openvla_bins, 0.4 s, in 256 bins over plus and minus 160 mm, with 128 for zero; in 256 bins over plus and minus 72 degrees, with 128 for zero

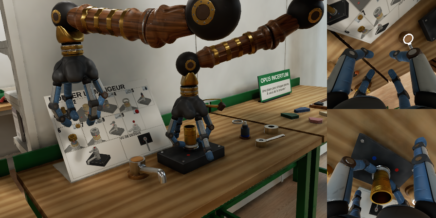R 97 126 1007, 5 97 24, -92 14 -38, 45, tips 0 -32 162, 124 0 174, 0 32 163, -119 0 176. L -239 24 840, 7 97 24, 72 -22 66, 70, tips 0 45 179, 44 0 179, 0 -44 179, -44 0 179. Base. Camera 427, -7 -97 -24

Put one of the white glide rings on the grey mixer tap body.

128 132 129 128 128 128 40 128 128 128 128 128 128 128 128 128 128 128 128 128 128 128 128 128 128 91 128 128 128 128 128 128 128 128 128 128 128 128 128 128 128
